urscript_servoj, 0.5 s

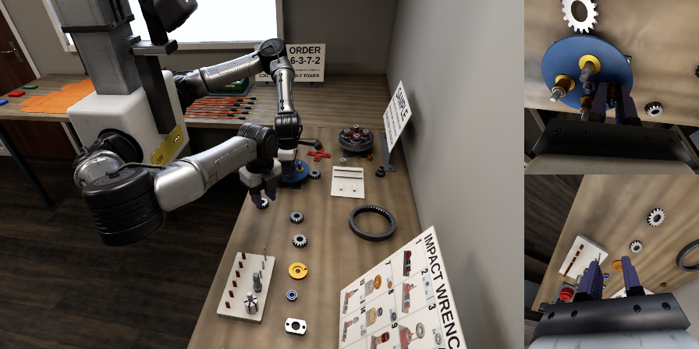R joints 117 43 -111 118 -74 79 -67, 447 -178 179, 1 0 -100, 68 73 1, 32. L joints 106 28 -117 111 96 -67 79, 467 96 66, 1 0 -100, 0 -100 0, 17. Torso joints 426. Base. Camera 623 -770 727, -22 76 -61, 97 22 -8
servoj([2.0341, 0.7558, -1.9415, 2.0635, -1.2983, 1.3778, -1.1765]) # right
rq_move(168) # right
servoj([1.8424, 0.4863, -2.0416, 1.9349, 1.6797, -1.1712, 1.3755]) # left
rq_move(209) # left
set_torso([0.426])
set_base([0.000, 0.000, 0.0000])

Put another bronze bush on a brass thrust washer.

servoj([1.8430, 0.4829, -2.0514, 1.9343, 1.6777, -1.1612, 1.3767]) # left
rq_move(169) # left
